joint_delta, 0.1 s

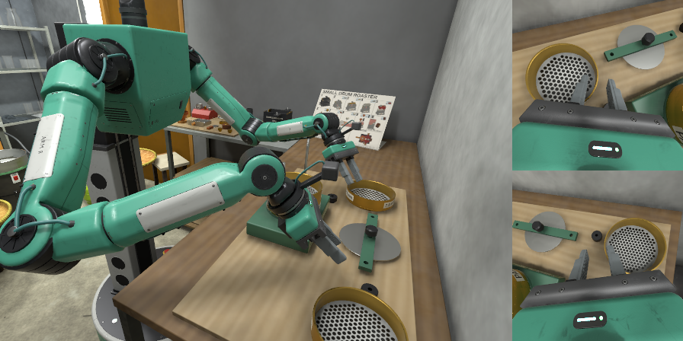R joints 24 47 -17 104 -136 67 15, 677 -396 137, 68 11 -72, 15 -99 -1, 34. L joints 43 9 -36 79 -142 66 -8, 758 6 101, 51 -48 -72, -69 -73 0, 34. Torso joints 679. Base. Camera 610 -815 467, -19 89 -41, 98 22 3

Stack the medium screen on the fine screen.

R491488493465478467495500 B500500500
